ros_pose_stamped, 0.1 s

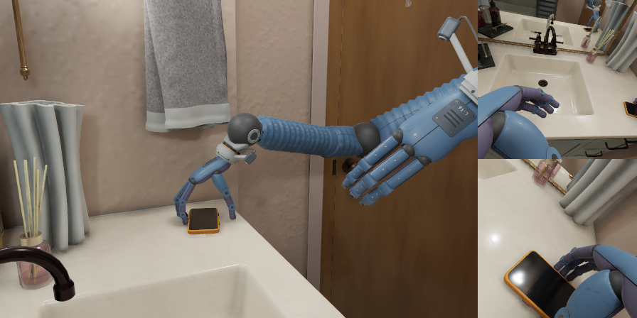R 888 -445 16, 1 7 -100, 98 -21 -1, 102, tips 15 -17 141, 23 101 142, 6 100 142, -10 101 137. L 739 -2 240, -5 -76 -64, -91 -22 34, 116, tips 15 27 139, 23 -111 142, 6 -111 142, -11 -111 137. Camera 1140 468 389, -33 -91 -23, -94 35 -2
right_pose: {position: {x: 0.8876, y: -0.4451, z: 0.0159}, orientation: {x: -0.777, y: -0.628, z: -0.024, w: 0.026}}
right_gripper: {position: 0.1024}
right_thumb: {thumb_x: 0.0150, thumb_y: -0.0169, thumb_z: 0.1412}
right_index: {index_x: 0.0230, index_y: 0.1008, index_z: 0.1423}
right_middle: {middle_x: 0.0060, middle_y: 0.1002, middle_z: 0.1419}
right_ring: {ring_x: -0.0105, ring_y: 0.1007, ring_z: 0.1374}
left_pose: {position: {x: 0.7387, y: -0.0015, z: 0.2402}, orientation: {x: 0.753, y: -0.505, z: 0.212, w: 0.365}}
left_gripper: {position: 0.1162}
left_thumb: {thumb_x: 0.0151, thumb_y: 0.0268, thumb_z: 0.1388}
left_index: {index_x: 0.0231, index_y: -0.1109, index_z: 0.1421}
left_middle: {middle_x: 0.0060, middle_y: -0.1108, middle_z: 0.1421}
left_ring: {ring_x: -0.0106, ring_y: -0.1115, ring_z: 0.1375}

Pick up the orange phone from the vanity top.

right_pose: {position: {x: 0.8462, y: -0.4393, z: 0.0149}, orientation: {x: -0.733, y: -0.679, z: -0.038, w: 0.037}}
right_gripper: {position: 0.1019}
right_thumb: {thumb_x: 0.0152, thumb_y: -0.0167, thumb_z: 0.1410}
right_index: {index_x: 0.0235, index_y: 0.0995, index_z: 0.1419}
right_middle: {middle_x: 0.0060, middle_y: 0.0991, middle_z: 0.1419}
right_ring: {ring_x: -0.0105, ring_y: 0.1005, ring_z: 0.1374}
left_pose: {position: {x: 0.7388, y: -0.0016, z: 0.2405}, orientation: {x: 0.753, y: -0.505, z: 0.212, w: 0.365}}
